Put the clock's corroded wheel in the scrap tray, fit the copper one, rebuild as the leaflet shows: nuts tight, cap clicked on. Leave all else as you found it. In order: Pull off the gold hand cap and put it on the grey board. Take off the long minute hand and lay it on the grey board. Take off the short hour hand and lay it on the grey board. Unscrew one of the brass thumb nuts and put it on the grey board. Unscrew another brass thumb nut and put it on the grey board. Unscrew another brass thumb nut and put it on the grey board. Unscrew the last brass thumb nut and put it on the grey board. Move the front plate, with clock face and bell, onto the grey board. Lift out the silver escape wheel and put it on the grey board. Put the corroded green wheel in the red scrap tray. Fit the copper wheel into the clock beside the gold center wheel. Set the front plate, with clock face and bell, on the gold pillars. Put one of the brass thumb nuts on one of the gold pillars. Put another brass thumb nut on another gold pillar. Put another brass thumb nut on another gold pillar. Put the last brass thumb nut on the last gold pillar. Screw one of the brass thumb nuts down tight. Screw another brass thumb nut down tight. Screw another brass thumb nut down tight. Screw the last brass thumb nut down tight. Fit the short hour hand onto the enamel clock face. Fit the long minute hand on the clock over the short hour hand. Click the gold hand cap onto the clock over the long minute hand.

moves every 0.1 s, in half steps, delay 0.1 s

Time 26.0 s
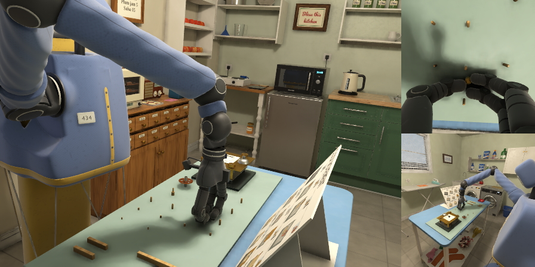C515 R516610450500600500545500589005t500484660i515514661m485508659e423479411

Rt500489501i500511500m500513501
Rt500490500i500510499
Rt500492500i500503500
Rt500495499i500499499
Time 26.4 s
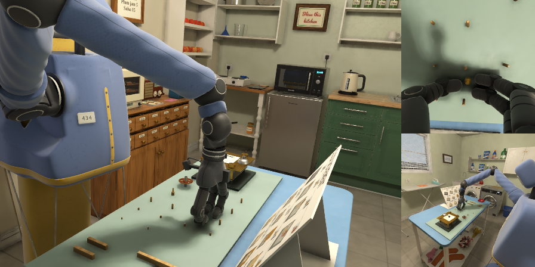C515 R516610450500600500545500589024t500475659i515523661m485519660e423478411

R499490503t500498499i500497500
R499478503t500502500
R502466511500492500500t500505500
R504462526500478500500t500506500
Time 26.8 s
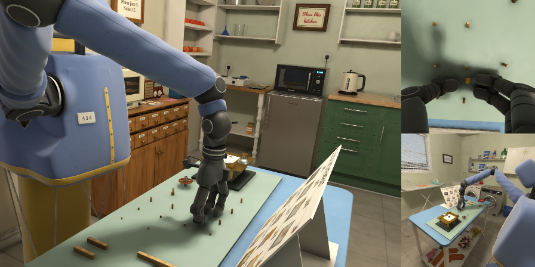C515 R516608450500600500545500589027t500472658i515522660m485521660e422477412

R508460550500458500500t500504500e510468531
R512458575500434500500e523458547
R517456595500416500500e532454558
R520458608501410502500e537456566
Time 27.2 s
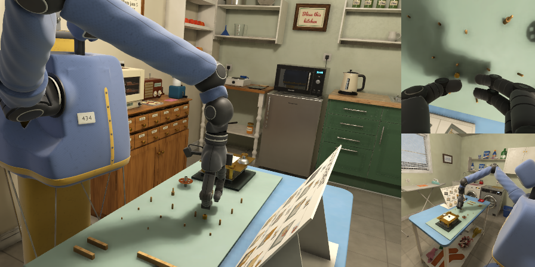C515 R518599462501600500508500600023t500477658i515522660m485521660e426467422

R521462612501410502500e539458573
R519464613503410501500e538460575
R520464615502410499500e536460576
R519466616502410499500e536464579
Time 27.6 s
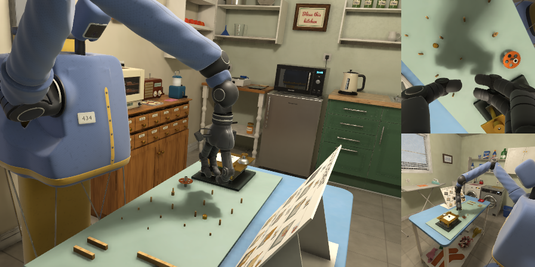C515 R522592483500600500450500587023t500477658i515522660m485521660e432460435

R518470614503412501500e533468583
R519472613503412501500e531470587
R522474609502410499500e528472586
R517478598502410499500e523474582
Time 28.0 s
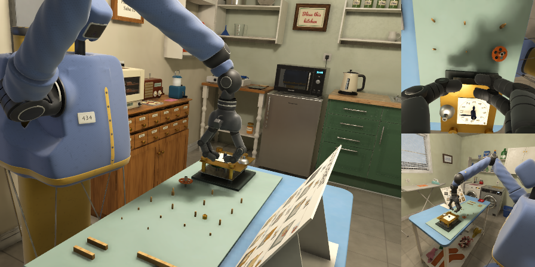C515 R527585511499600500404499528023t500477658i515522660m485521660e441449460

R514482583502410499500e516476575
R510488565502414499500e510480565
R507494548503426501500e506486551
R505498530503448501500e506492532
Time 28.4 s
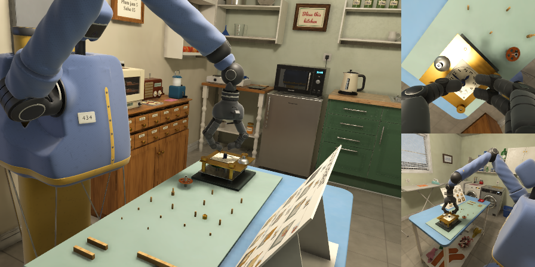C515 R530583527499600500407499464023t500477658i515522660m485521660e443444475

R503498517502468499500e505498516
hold
R499498503500498500500
hold
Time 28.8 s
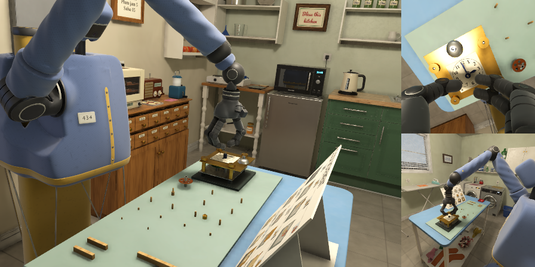C515 R530583530499600500416500445023t500477658i515522660m485521660e443443478

hold
hold
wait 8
R499504503499500498500
R499512503
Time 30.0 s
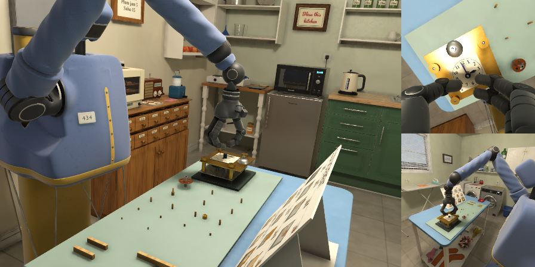C515 R530583530499600500416500446023t500477658i515522660m485521660e443443478

R499522503
R499528503
R498528501
R498520501
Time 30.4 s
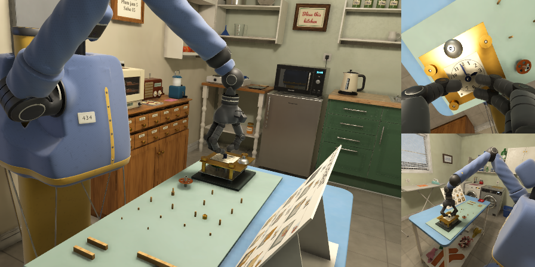C515 R530588530500600500416500446023t500477658i515522660m485521660e445445477

hold
R498500504
Rt500503500i500496500m500496500
Rt500504500i500495500m500495500
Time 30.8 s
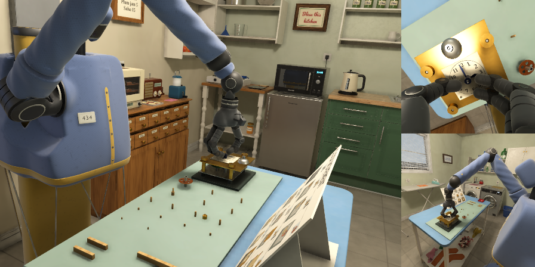C515 R530590530500600500416500446022t500477659i515521660m485521660e447447477

Rt500504500i500495500m500495500
Rt500504500i500495500m500495500
Rt500503500i500495500m500495500
Rt500503500i500495500m500495500
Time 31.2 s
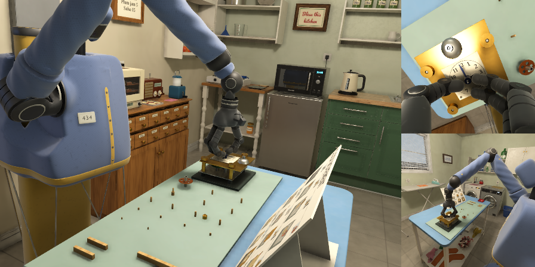C515 R530590530500600500416500446010t500482659i515515660m485515660e447447477

Rt500504500i500495500m500495500
Rt500504500i500495500m500495500
Rt500499500i500500499m500495500
Rt500501498i500498498m500500499
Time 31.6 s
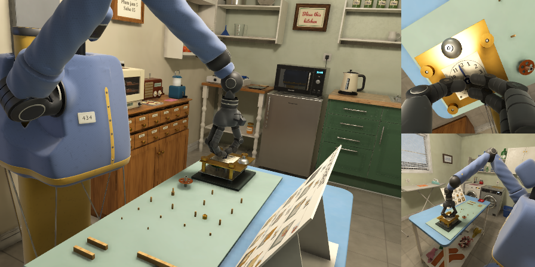C515 R530590530500600500416500446004t500484659i515512661m485509660e447447477

Rt500502498i500497498m500500499
Rt500503498
Rt500503499i500496499m500499500
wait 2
Rm500499499
R499496503
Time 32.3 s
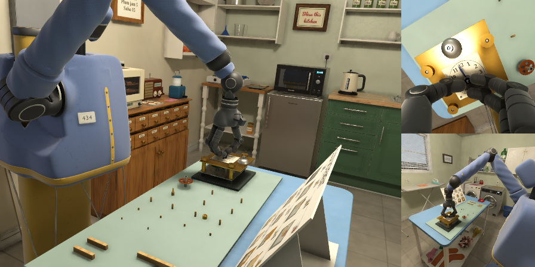C515 R530590530500600500416500446004t500484659i515512661m485508659e447447477

R499488503
R501480502
R501474502
R493474497500502500500
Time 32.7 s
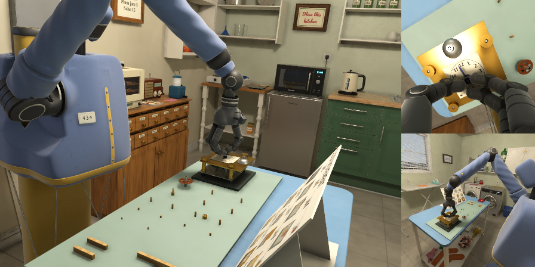C515 R530588530500600500416500446003t500484659i515512661m485508659e446446477

R482480486500506500500
R464490469500514500500e471490466
R446498451500524500500e461492446
R431506435500534500500e454498427
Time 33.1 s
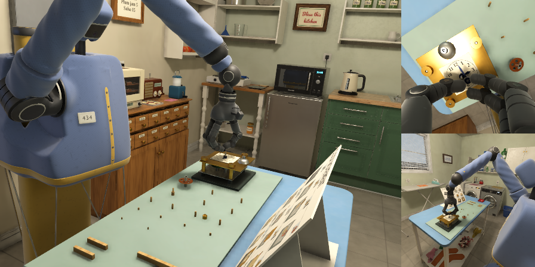C515 R526584526500600500413500450003t500484659i515512661m485508659e441443473

R419514424500544500500t500503498i500495497e448502414
R414520420498554501500e448508410
R412524421498562501500e446514411
R413528422498566501500e445518412
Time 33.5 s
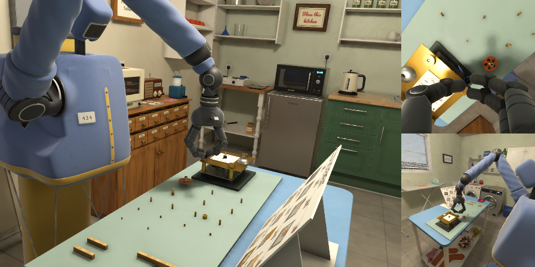C515 R508588508501600500401501486003t500484659i515512661m485508659e426444450

R415532421499566503500e446522414
R417536425499562503500e450526420
R422542429498558501500e451530427
R433544438498548501500e461544423
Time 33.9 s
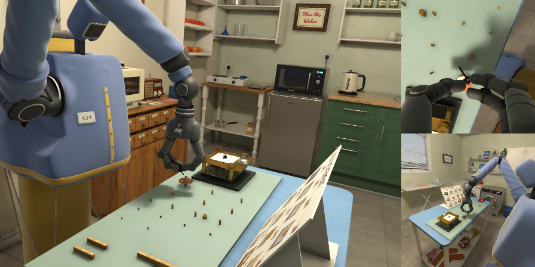C515 R491595492501600501404500529003t500484659i515512661m485508659e416447436

R446544451498538501500e477564418
R463542467498528501500e491556437
R477538482498518501500
R490530495497508502500
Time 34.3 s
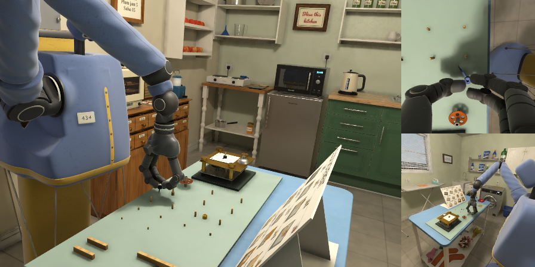C515 R479606480501600501419500558003t500484659i515512661m485508659e410460419

R497522502e517530482
R499512503e509530478
R500504500500500500500e502518485
Re500506493
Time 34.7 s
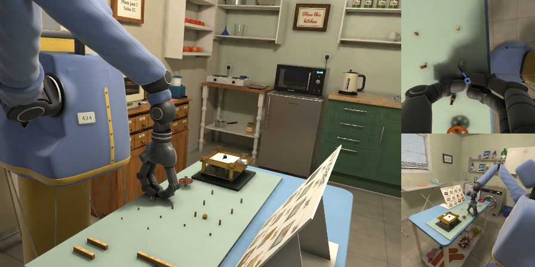C515 R478610480500600500420500560003t500484658i515513661m485508659e412464416

hold
hold
Rt500501500i500497499
Rt500500501i500499500
Rt500498500i500502500m500502500
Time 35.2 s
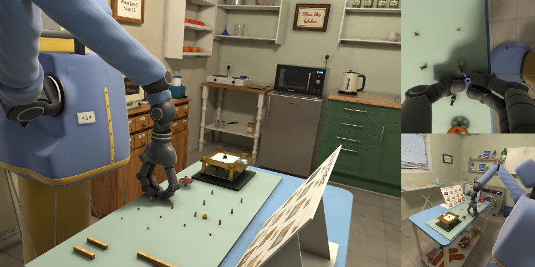C515 R478610480500600500420500560003t500484658i515513660m485508659e412464416

Rt500497500i500503500m500503500
Rt500495500i500505500m500505500
Rt500492500i500509500m500511501
Ri500509500m500511501
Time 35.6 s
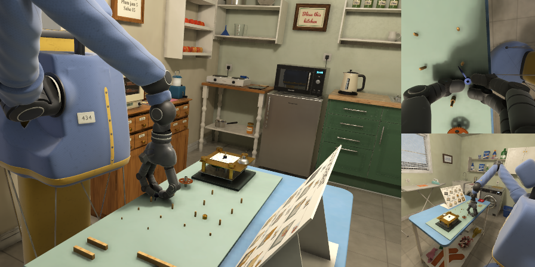C515 R478611479500600500420500560009t500482658i515515660m485510659e412464416

hold
R499498503i500502500
Rt500501500i500499500
R499492503
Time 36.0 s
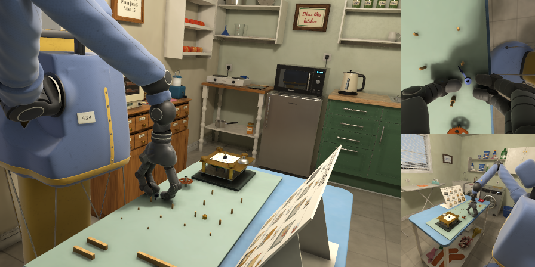C515 R478611479500600500420500560025t500475658i515523660m485521660e412464416

R499484503
R508468509
R520450521500502500500e493474519
R539440539500504500500e510468534
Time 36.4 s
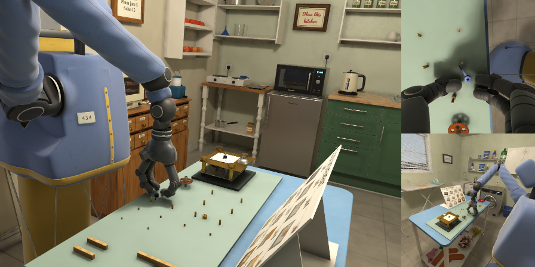C515 R478607480500600500420500560023t500476658i515522660m485521660e411462417

R562438558500508500500e534470550
R579444573500510500500e554478560
R585452579500512500500e565484563
R586460581500514500500e569490565
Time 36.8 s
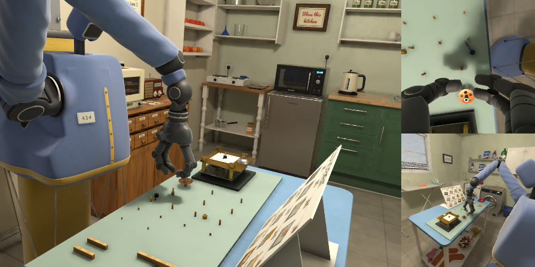C515 R493593493500600500424500565023t500477658i515522660m485521660e421454432

R587464582500518500500e570496567
R588468584499518498500e571502568
R588472584501518497500e571506568
R586478580502518499500e569510568
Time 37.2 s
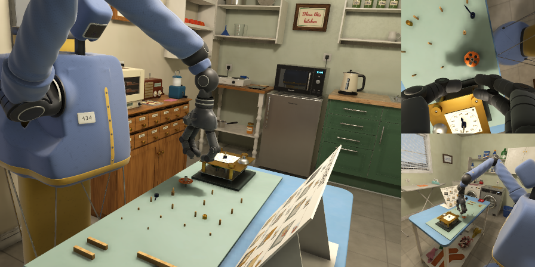C515 R512586511499600499433500574023t500477658i515522660m485521660e437453448

R579484573499516498500
R566488563499512498500
R552494552501510497500
R537502536501508497500
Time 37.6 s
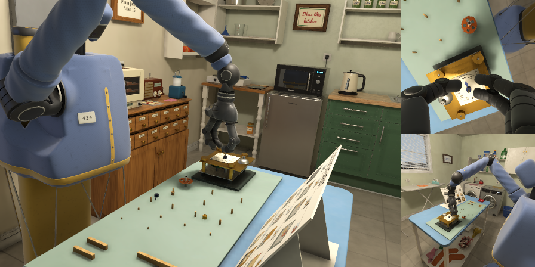C515 R529583526499600499442500581023t500477658i515522660m485521660e449456461

R524508523501506497500
R510506512
hold
R499498503
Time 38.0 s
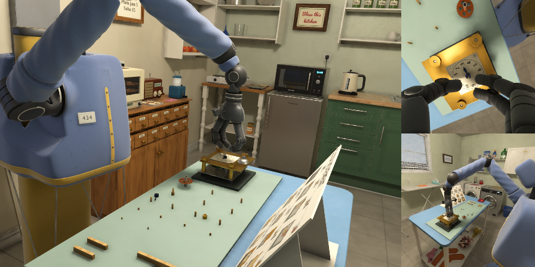C515 R533585530500600500445500583023t500477658i515522660m485521660e452458464

R499498503500500500500
hold
hold
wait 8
R499504503500502500500
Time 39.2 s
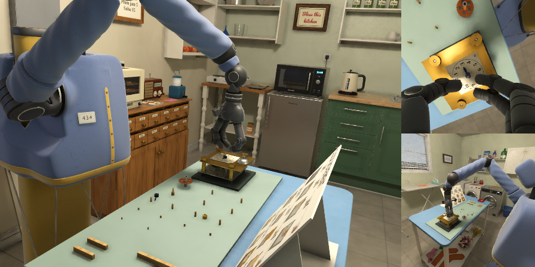C515 R533585530500600500445500583023t500477658i515522660m485521660e452458463

R499512503500504500500
R499522503e511512498
R499528503e513514499
R499526503e512516497
